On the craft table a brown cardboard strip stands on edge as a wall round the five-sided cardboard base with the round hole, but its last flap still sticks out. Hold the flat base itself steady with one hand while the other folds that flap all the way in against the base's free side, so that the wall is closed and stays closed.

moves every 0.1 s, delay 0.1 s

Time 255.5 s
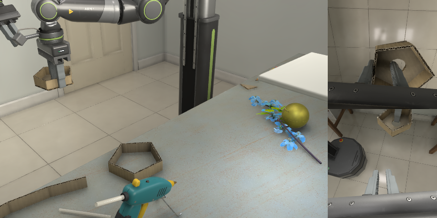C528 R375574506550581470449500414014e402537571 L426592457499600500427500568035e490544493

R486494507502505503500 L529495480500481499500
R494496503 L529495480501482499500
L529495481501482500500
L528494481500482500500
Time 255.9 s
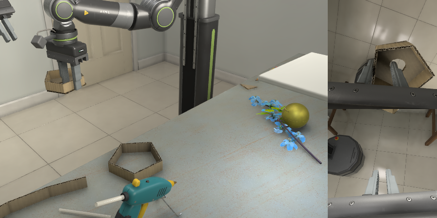C528 R372573507548582469447500415014e400536573 L437591449500600500412499548035e498548489

L528494481500482500500
L528495481500481500500
L528496482500481500500
L527495482500482500500
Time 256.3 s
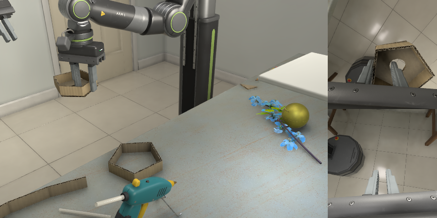C528 R372573507548582469447500415014e400536573 L449588441499600500402499521035e507551483

L527496482500482500500
R501499501 L527496483500481500500
L527496484500481500500
L526496484500482500500
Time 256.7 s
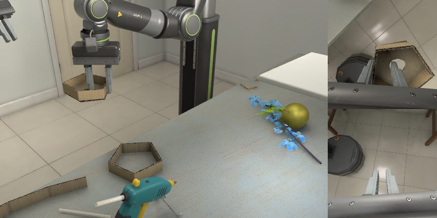C528 R372573507548582470447500415014e400535573 L460587433499600500400499492035e516552477

L526496483500482500500
L526497484501482500500
L526497485501482500500
L525497485500482500500
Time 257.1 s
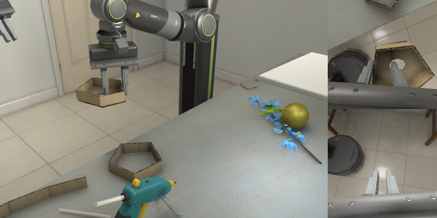C528 R372573507548582470447500415014e400535573 L472586426499600501406500465035e526552471

L525497485500482500500
L524498486500481500500
L524499486500481500500
L524499486500482500500
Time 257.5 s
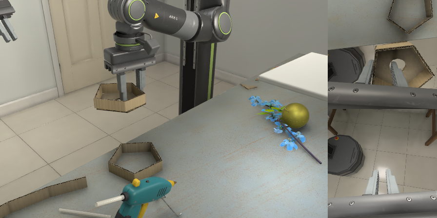C528 R372573507548582470447500415014e400535573 L483585418499600500422500437035e536551465

L524499486500482500500
L523499487500482500500
L523500487500482500500
L523500487500481500500
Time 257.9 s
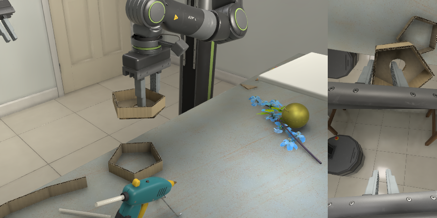C528 R372573507548582470447500415014e400535573 L492585413499600500440500420035e545548461

L523501488500481500500
L523502489500482500500
L522502489500482500500
L521502489500482500500
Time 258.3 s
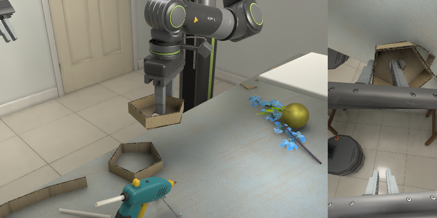C528 R372573507548582470447500415014e400535573 L502586407499600501465500406035e554545458

L521503489499482500500
L521503489499481500500
L521503490500481500500
L520505491500482500500
